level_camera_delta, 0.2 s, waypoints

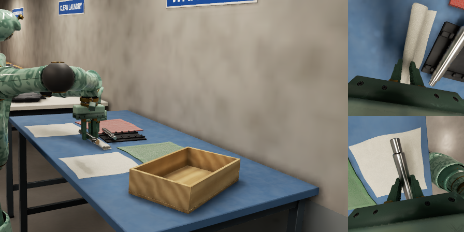R -304 376 1387, 0 100 0, -84 0 -55, 23. L -352 459 1718, 1 100 0, 85 -1 53, 19. Base. Camera 496, 1 20 98, 100 -6 0

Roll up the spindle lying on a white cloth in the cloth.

R500498500500500500490 L507502504500500500499
